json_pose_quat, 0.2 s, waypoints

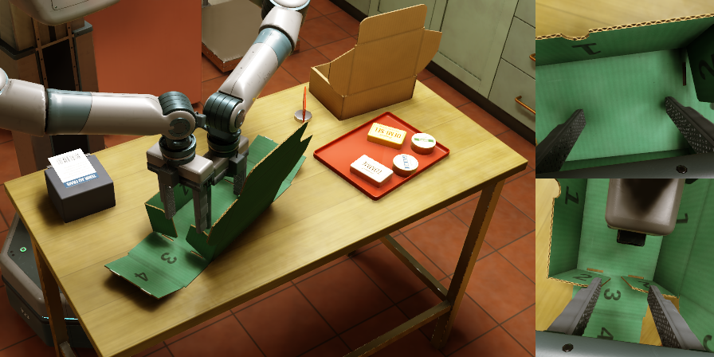R 641 -150 92, 5 3 -100, 97 22 6, 68. L 604 -12 15, 1 0 -100, -21 98 0, 117. Base. Camera 1473 -833 1148, -50 56 -66, 71 70 6
{"right": {"position": [0.641, -0.150, 0.092], "rotation": [0.011, 0.623, 0.782, 0.030], "gripper": 0.068}, "left": {"position": [0.604, -0.012, 0.015], "rotation": [0.004, -0.106, 0.994, 0.000], "gripper": 0.117}, "base": [0.000, 0.000, 0.000]}

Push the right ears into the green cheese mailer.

{"right": {"position": [0.637, -0.153, 0.065], "rotation": [0.014, 0.623, 0.781, 0.032], "gripper": 0.065}, "left": {"position": [0.604, -0.010, 0.003], "rotation": [0.003, -0.108, 0.994, -0.001]}, "base": [0.000, 0.001, 0.000]}
